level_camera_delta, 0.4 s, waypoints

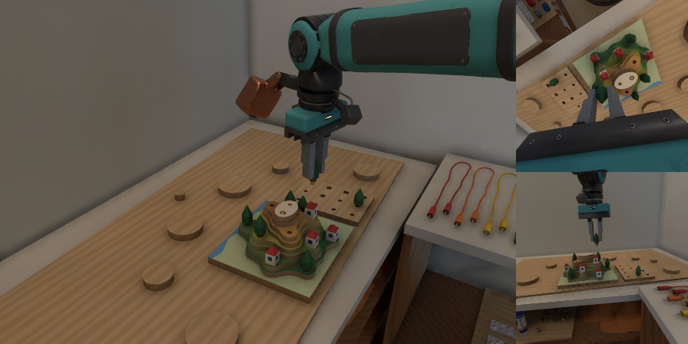R 99 370 677, 1 100 0, -73 1 -68, 20. Camera 503, 0 49 87, 100 1 0

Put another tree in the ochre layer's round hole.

R454538430499499501496
